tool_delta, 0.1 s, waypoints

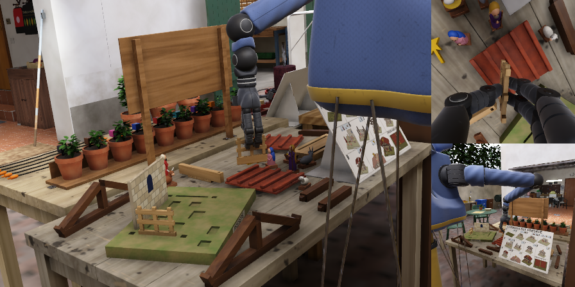R 77 419 1511, 0 100 -6, 19 -6 -98, 0, tips 0 -11 176, 15 11 177, -15 10 178. Base. Camera 554, -2 26 96, 100 9 0

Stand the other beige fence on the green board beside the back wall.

R419545506499498524501t500517491i500487494m500486494 B500500500
